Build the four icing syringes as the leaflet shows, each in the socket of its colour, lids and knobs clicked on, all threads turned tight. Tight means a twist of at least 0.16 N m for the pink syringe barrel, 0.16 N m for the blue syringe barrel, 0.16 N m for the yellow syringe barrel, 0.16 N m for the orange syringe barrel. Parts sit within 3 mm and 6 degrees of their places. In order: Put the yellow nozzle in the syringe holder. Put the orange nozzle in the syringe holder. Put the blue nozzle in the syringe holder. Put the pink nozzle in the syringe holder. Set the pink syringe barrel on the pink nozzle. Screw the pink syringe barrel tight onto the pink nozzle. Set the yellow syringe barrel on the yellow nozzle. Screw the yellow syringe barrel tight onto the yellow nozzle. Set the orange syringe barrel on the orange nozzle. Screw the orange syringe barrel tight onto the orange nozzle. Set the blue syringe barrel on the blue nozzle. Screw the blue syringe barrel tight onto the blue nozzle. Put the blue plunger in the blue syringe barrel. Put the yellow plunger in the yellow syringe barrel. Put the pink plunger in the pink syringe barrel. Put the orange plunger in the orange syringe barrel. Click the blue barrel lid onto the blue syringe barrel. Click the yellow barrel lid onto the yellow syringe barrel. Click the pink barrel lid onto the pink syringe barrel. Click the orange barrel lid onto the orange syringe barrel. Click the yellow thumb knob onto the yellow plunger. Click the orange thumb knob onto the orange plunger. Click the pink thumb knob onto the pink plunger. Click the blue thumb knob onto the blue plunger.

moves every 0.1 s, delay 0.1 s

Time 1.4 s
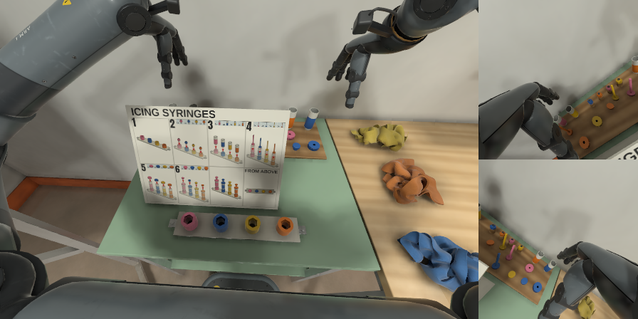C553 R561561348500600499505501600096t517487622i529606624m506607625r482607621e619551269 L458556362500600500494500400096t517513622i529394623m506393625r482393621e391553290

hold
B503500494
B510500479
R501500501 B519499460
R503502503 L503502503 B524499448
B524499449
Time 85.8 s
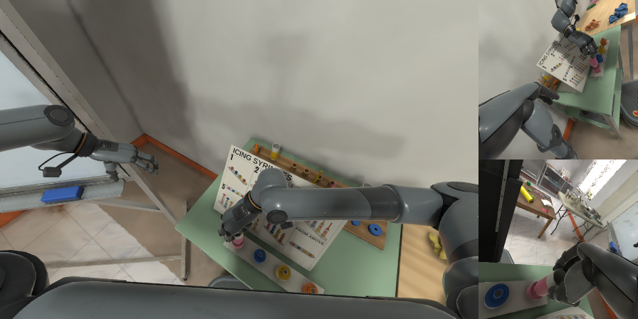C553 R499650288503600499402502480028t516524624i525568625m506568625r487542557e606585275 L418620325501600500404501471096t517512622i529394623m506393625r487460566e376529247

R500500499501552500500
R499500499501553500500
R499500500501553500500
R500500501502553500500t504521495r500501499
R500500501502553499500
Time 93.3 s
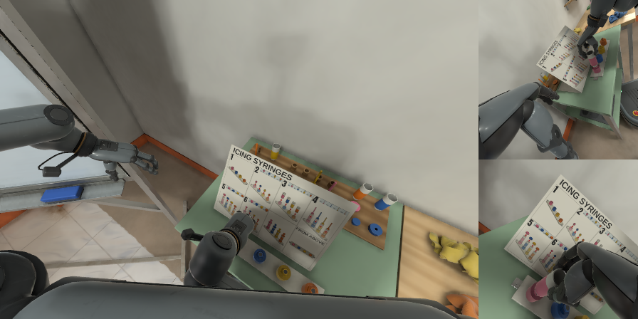C553 R498649288502600499554499584032t516522624i526570625m506570625r486543556e555626219 L418619325501600500404501471096t517512622i529394623m506393625r487460566e376529246

R500500500500491500500t501499500i500502500m500502500
R500500500500479500500t501496500i500505500m500504500
R501500500499464500500t500494500i501507500m500507500r500499505
R501500500499452500500t500496500m500505500e558491516
R501500500500447500500m500503500r500499505
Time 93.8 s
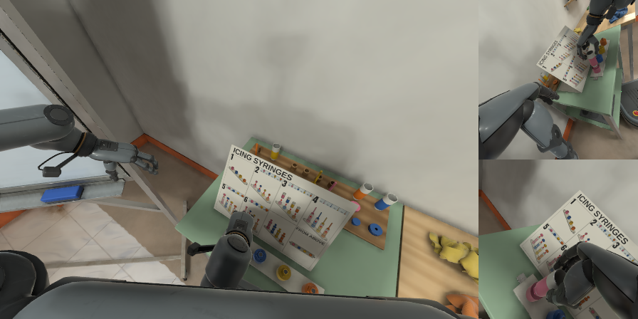C553 R498650288503600499506501600044t517517624i526577625m506576625r487542560e573624224 L418619325501600500404501471096t517512622i529394623m506393625r487460566e376529247

R501500500499445501500r500499505
R500499500499445501500r500499504e559472538
R499499500500445501500i500499500r500499504
R500499500499445501500
R500499500499445501500
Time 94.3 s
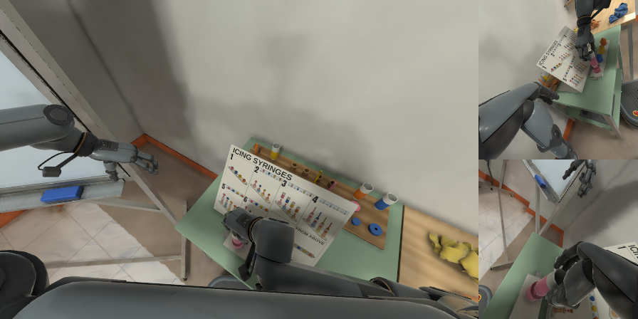C553 R499650287503600499417503556045t517516624i526577625m506577625r487540566e602608245 L418619325501600500404501471096t517512622i529394623m506393625r487460566e376529246

R500499500499445501500
R501499501499445500500
R501499501498445500500e492458562
R500499501498445500500
R499498500498445500500e470481547
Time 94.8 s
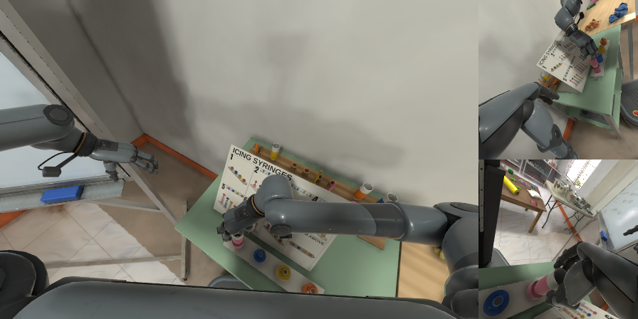C553 R500650288503600500415502448045t517516624i526577625m506577625r487540567e603586278 L418619325501600500404501471096t517512622i529394623m506393625r487460566e376529246

R499498500498445500500
R499499499498444500500
R500499499499444500500
R500499500499445499500
R500499500499445499500
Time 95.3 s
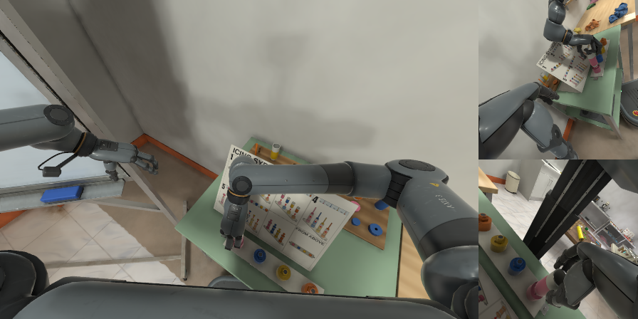C553 R500649288501600499491500400045t517516624i526577625m506577625r487540567e581582296 L418619325501600500404501471096t517512622i529394623m506393625r487460566e376529246

R499499500500444499500
R500500500500444499500e456489516
R499500500500444499500e455471519
R499500500500444500500e455460518
R500499500500445500500e457457513
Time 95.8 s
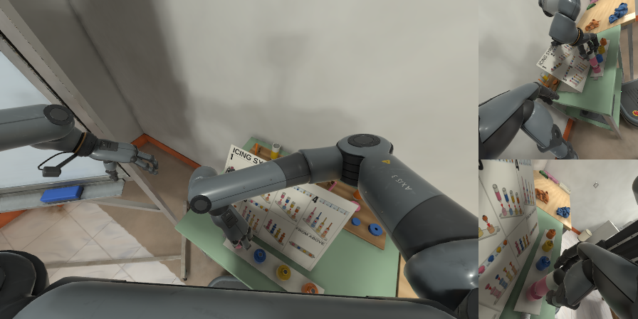C553 R500649289501600499587498451045t517516624i526577625m506577625r487540567e557570306 L418619325501600500404501471096t517512622i529394623m506393625r487460566e376529246

R501500500500446500500t500502500i500496500m500498500e466467507
R501500500500455499500t500506500i499493499m500495500
R501499499500466500500i499493499m500495500
R501499500499481500500t500505500i499494500m500495500
R500500500500493500500t500504500i500496500m500495500
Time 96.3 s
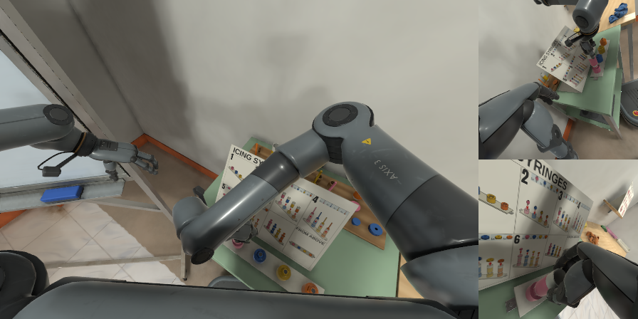C553 R500649289502600499599498512033t517521624i526570625m506571625r487540567e547559308 L418619325501600500404501471096t517512622i529394623m506393625r487460566e376529247

Rt500499500i500501500m500495500
Rm500495500
Rt500504499i500497499m500499499
Rt501513498i499493499m500497499r500500498
Rt501516497i499492499m500496498r500500497
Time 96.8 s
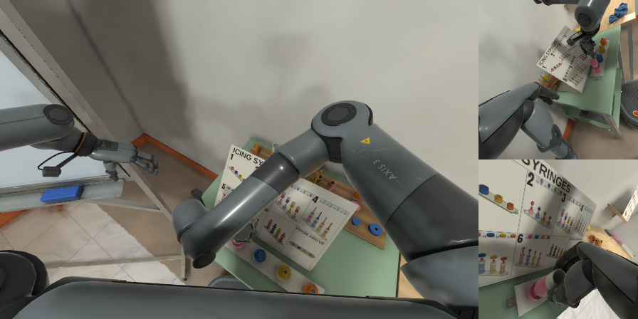C553 R500649289502600499599498513030t516522624i525568625m506568625r487540566e546559308 L418619325501600500404501471096t517512622i529394623m506393625r487460566e376529246

Rm500495498r500500497
Rt502515497i499492498m500494498r500500497
Rr500500497
Rm500493498r500500497
R501500500500504500500t502520495i499490497m500491497r500500497
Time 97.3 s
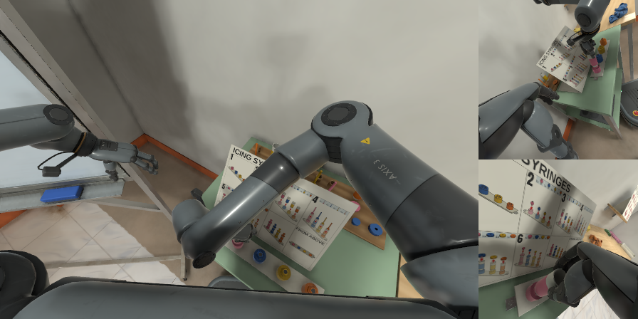C553 R500649289502600499599498513029t516523624i525568625m506568624r487540561e546559308 L418619325501600500404501471096t517512622i529394623m506393625r487460566e376529246

R501500500500514500500t503526492i499487496m500489496r500500497
R500500500500527500500t503527491i499486496m500488495
R500500500500541500500t504529491i499485496m500487495r500501498 L500500500
R500500500500550500500t505530490i499484495m500486494e520510499
R500500500500554499500t505532489i499483495m500485494r500501499
